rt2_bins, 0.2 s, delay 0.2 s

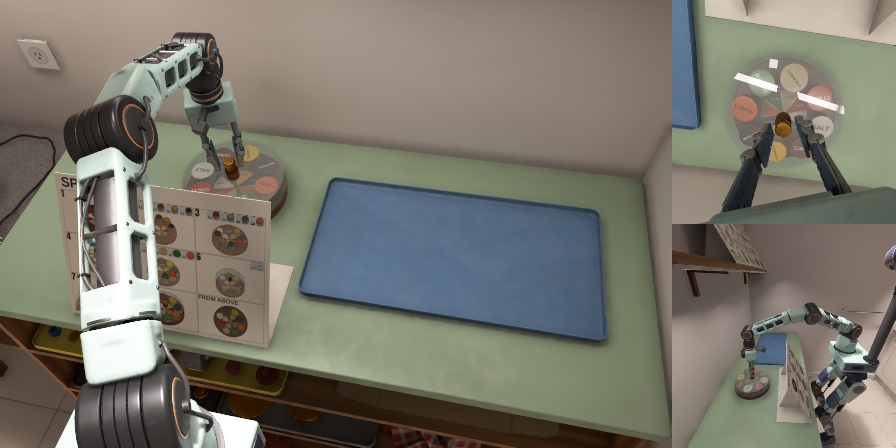R 675 162 121, 1 -1 -100, -39 92 -1, 40. Base. Camera -153 -319 1043, 59 18 -79, 22 -97 -6

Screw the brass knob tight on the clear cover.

0 128 128 128 127 128 218 182 128 128 128
